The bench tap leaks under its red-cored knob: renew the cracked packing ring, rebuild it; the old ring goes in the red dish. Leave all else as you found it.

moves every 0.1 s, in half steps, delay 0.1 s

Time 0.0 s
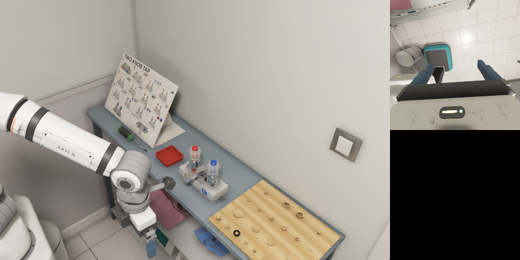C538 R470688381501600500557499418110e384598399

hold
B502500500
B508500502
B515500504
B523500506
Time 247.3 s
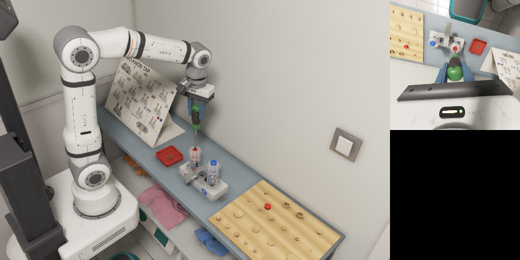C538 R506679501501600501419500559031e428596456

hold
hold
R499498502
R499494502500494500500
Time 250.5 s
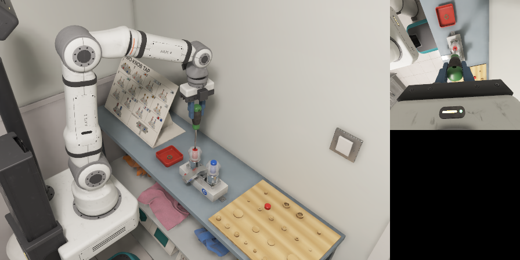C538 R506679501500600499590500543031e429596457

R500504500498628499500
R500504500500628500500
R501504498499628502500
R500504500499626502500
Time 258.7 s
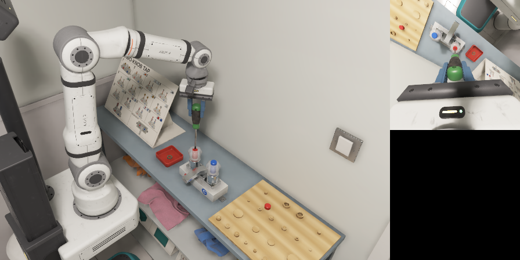C538 R506678501501600501400501510031e428596456

R500500500500386500500
R500500500500386500500
R500498500500384500500
R500498500502384501500
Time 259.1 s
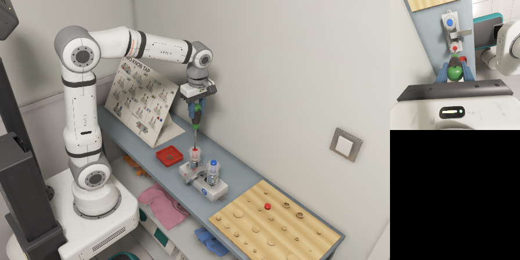C538 R506678501500600502418501443031e428596456

R500500500502386501500
R500500500500386500500
R500498500500384500500
R500498500500384500500
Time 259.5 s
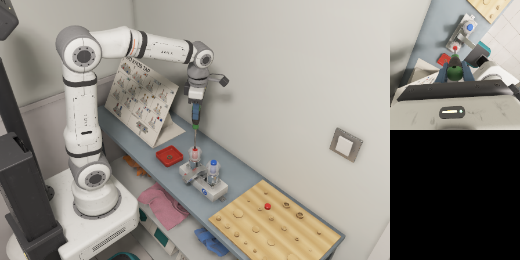C538 R506678501498600501494501400031e429596457

R500500500500386500500
R500502500500392500500
R500506500500430500500
R500508500500478500500
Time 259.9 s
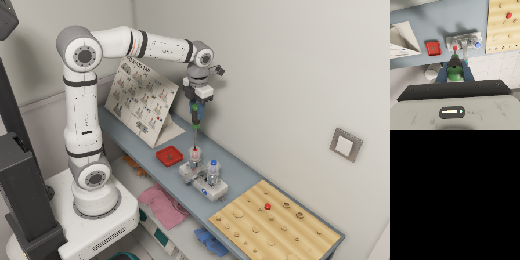C538 R506678501499600499567500425031e429596457

R500508500500534500500
R500504500500572500500
R500504500500594500500
R500504500500600500500
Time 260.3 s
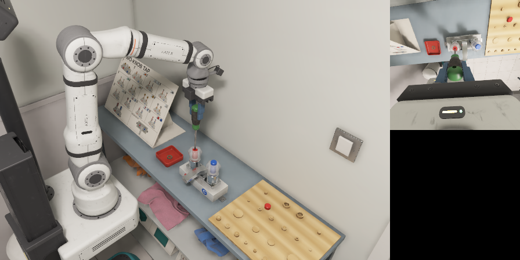C538 R506679501499600500558500418031e429596457

R500504500500602500500
R500504500500602500500
R500504500500600500500
R500504500500594500500
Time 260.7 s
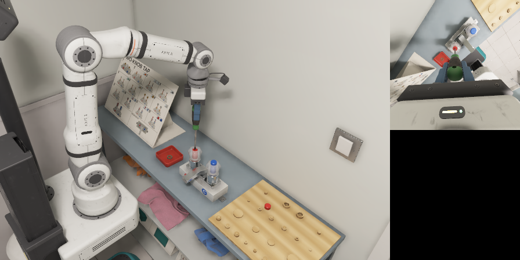C538 R506679501499600501493500400031e429596457

R500504500500564500500
hold
hold
hold
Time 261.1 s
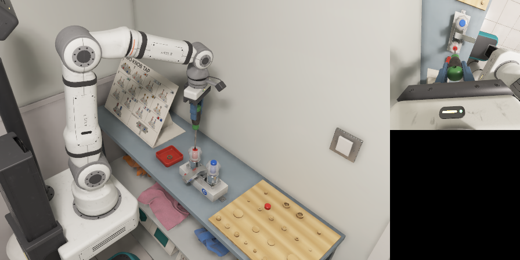C538 R506679501499600501451501413031e429596457

R500500500500504500507
R500494500500502500500
R496482502500498500500
R491472507501490503500
R474472517502470504500
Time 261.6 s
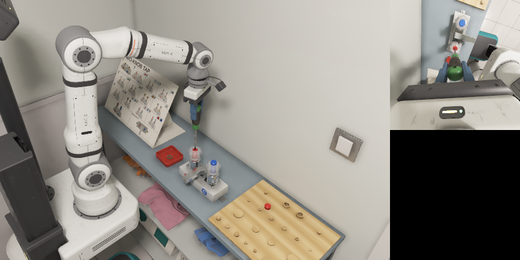C538 R506678501499600501451500413031e428596456

R457492530503448507500
R437516544503424511500
R423532554501406514500
R416542559500396516500
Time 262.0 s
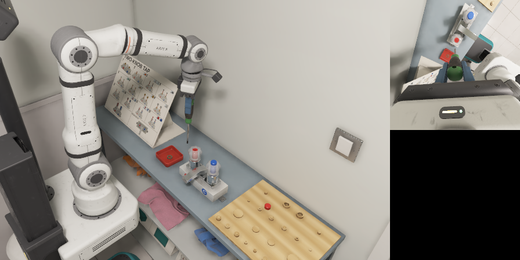C538 R500675505496600501475500403032e426596456

R414546558497392517500
R413548556495392516500
R415550557494392515500
R417550558491392511500
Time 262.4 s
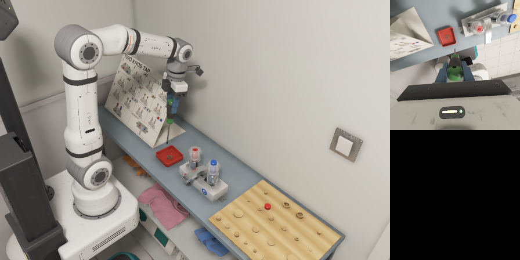C538 R481685518487599491554500416032e429596460

R418548556489392510500
R421548555487392506500
R422548556485392505500
R426548558486392501500
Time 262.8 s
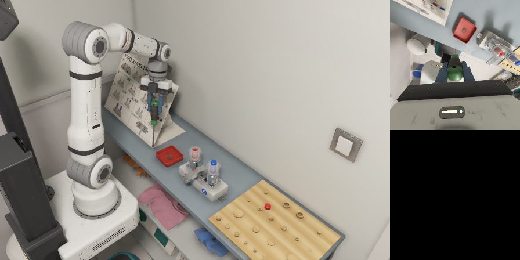C538 R464695530494597475597500476032e430598471

R427548559487396499500
R433550553489406498500
R444552548492420498500
R460554537497444498500
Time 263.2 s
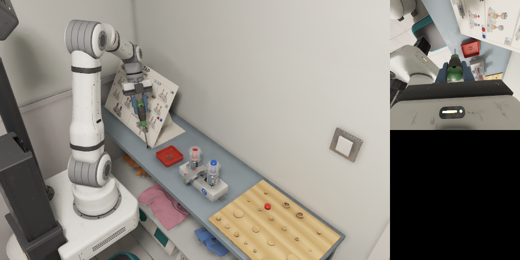C538 R451704540514594468592500540032e426601483

R470554527500466500500
R473552526504484505500
R469552533509494508500
R460554544513500513500
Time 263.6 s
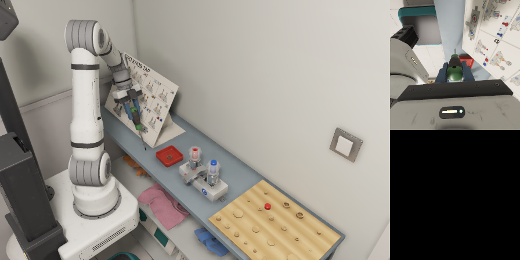C538 R442716548525593473571501570032e423604491

R454558550518502517507
R451564550519502518500
R455570548521500519500
R458580543521500519500
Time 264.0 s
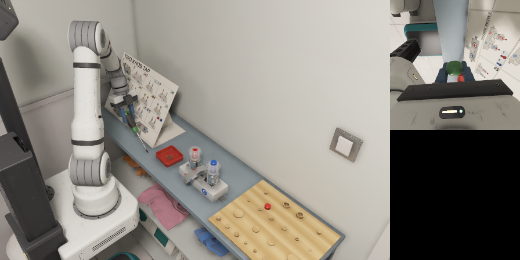C538 R434727557517597482571501570032e422608500

R466582538521500519500
R474580529518500517500
R481570521515500514500
R488556512511502509500
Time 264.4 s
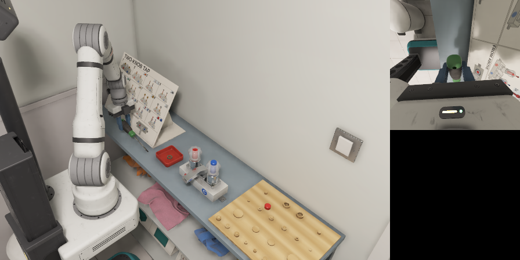C538 R426744565505600495570500571032e422613509

R493538508508502507500
R496522502
R499512502
hold
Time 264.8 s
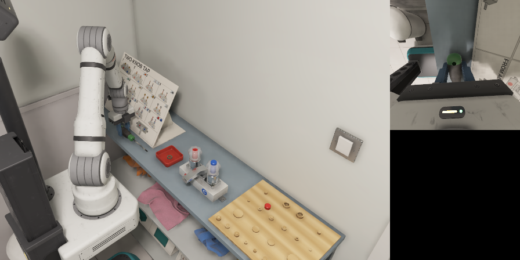C538 R424752567500600500571500571032e423617514

R500504500
hold
hold
R500500500
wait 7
R500500500500500500516
hold
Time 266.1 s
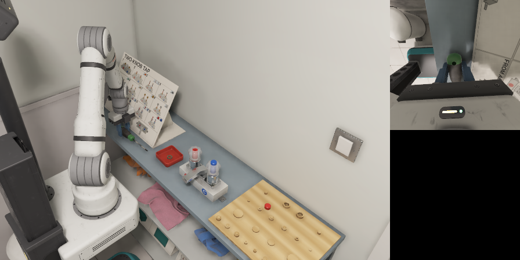C538 R424753567500600500571500570032e423617514

hold
hold
hold
hold
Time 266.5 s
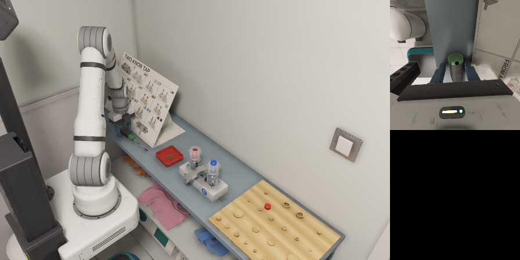C538 R424753567500600500571500571048e423617515

R500488500
R501474498
R510452492500502500500
R524438484500508500484
R546436467500514500500
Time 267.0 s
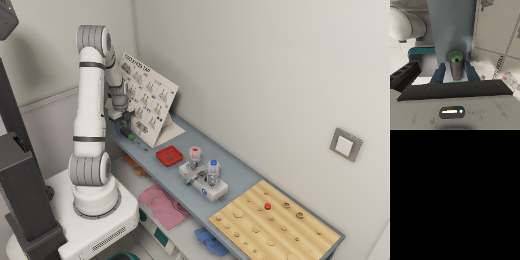C538 R425748566500600500571500570048e423615511

R566446451500520500500
R582456440500526500500
R590462435498528499500
R592464431498530499500
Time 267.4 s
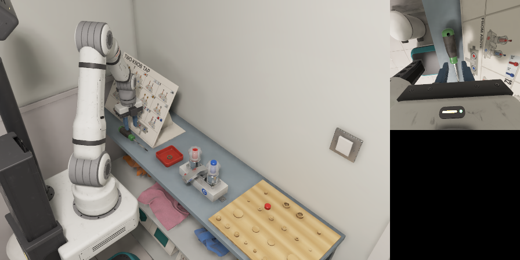C538 R437736558500600500580500560032e428607498

R592466431498530499500
R592466431500530500500
R594466432498528499500
R594464432499528497500
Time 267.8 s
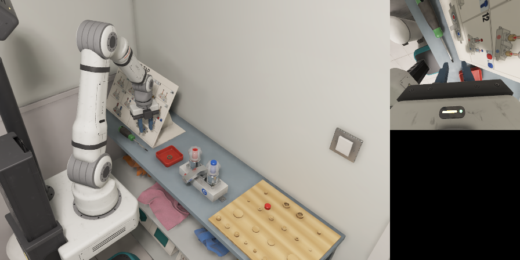C538 R453730545500600500589500545032e434602486

R594464432499530497500
R594466432498530499500
R594466432498530499500
R594466432498528499500
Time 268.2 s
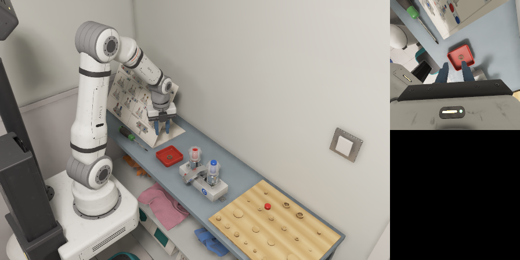C538 R475722530500600500597500523032e437600475

R594466432498528499500
R595470431498530499500
R598474433498530499500
R598482430499530497500
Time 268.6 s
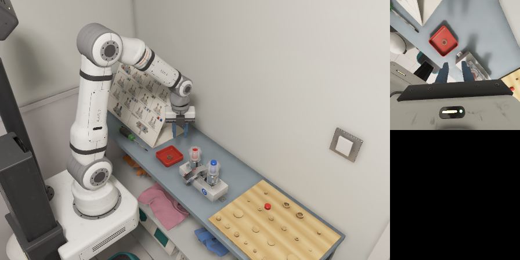C538 R491716518499600500600501506032e440599469

R598488430498530499500
R598492430498530499500
R599494431498530499500
R600498429499530497500
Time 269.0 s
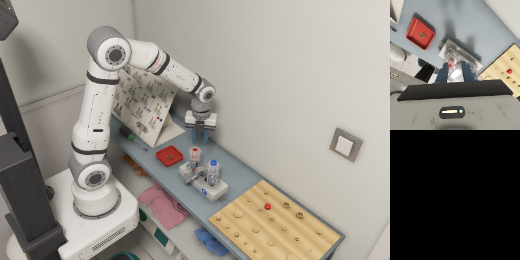C538 R513713502499600500598501482032e447600466

R600500429498532499500
R596512432500530500500
R593524434500528500500
R589542437498528499500
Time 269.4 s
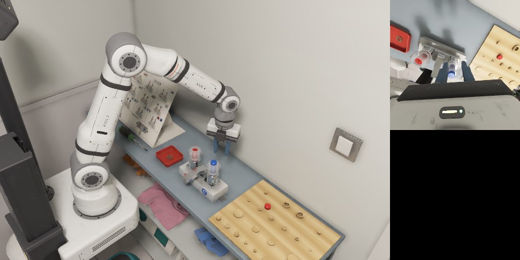C538 R532713488499600500592501462032e459604464

R586554437498528499500
R584564441499526497500
R582568440499526497500
R581568441498524499500
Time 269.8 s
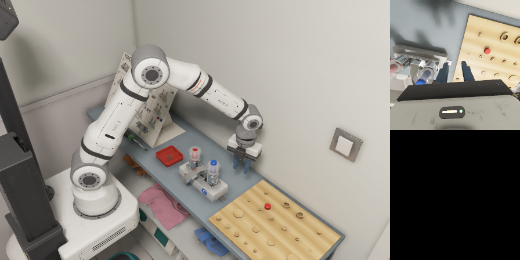C538 R550722476499600500583501445032e475612462

R581568441498524499500
R578562447501524498500
R569556450501522498500
R552542463498516499500
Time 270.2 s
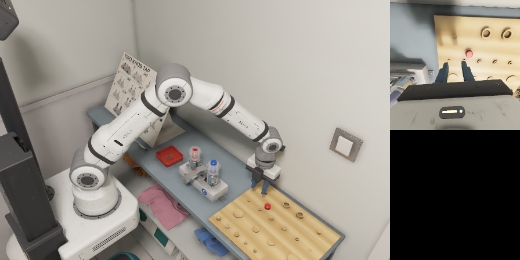C538 R566736464499600500573501432032e490624458

R532528477498510499500
R515512490
hold
hold
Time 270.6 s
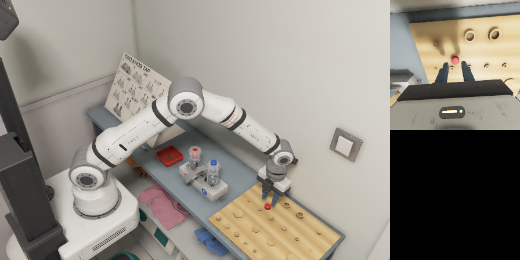C538 R573742458499600500567500426032e497631455

hold
hold
hold
hold
R500508500
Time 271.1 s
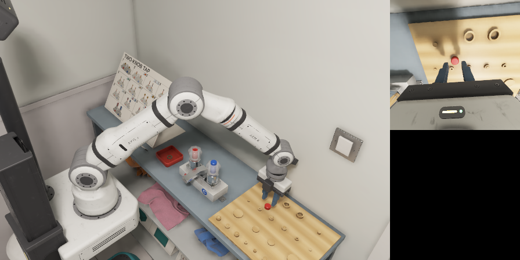C538 R574742458500600500567500426032e497631455

R500516500
R500528500
R500532500
R500528500
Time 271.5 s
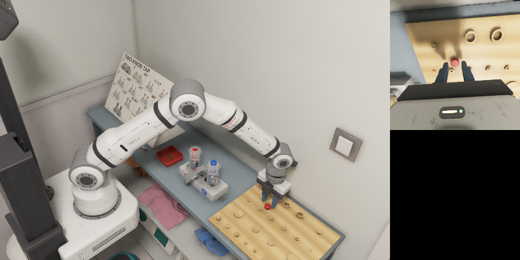C538 R574745458500600500567500426032e498632455

R499518502
hold
hold
hold
